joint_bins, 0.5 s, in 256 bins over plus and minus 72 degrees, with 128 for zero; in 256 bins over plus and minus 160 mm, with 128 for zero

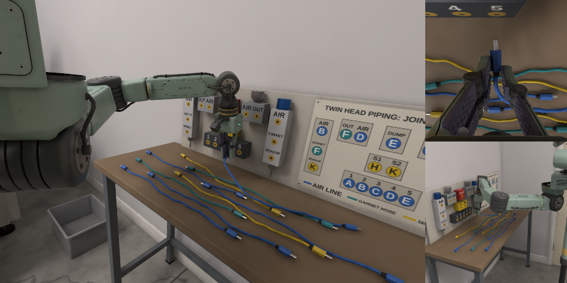R joints -56 97 79 106 -90 -91 -51, 752 19 103, 21 0 -98, 0 -100 0, 14. Torso joints 618. Base. Camera 166 -353 353, 76 58 -29, 63 -77 8

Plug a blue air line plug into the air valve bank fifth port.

133 127 129 118 130 128 135 0 128 128 128 128
